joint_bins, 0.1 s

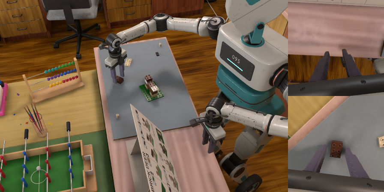R joints 69 60 -63 70 -102 94 -106, 511 -485 856, 0 0 -100, -93 -38 0, 54. L joints 111 43 -109 111 102 -81 56, 420 180 927, 0 0 -100, -16 -99 0, 37. Torso joints 327. Base. Camera 1040 728 2112, -34 -59 -73, -85 52 -3

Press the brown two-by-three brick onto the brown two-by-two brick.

127 128 128 128 128 127 128 108 128 128 128 128 128 128 128 74 128 128 128 128
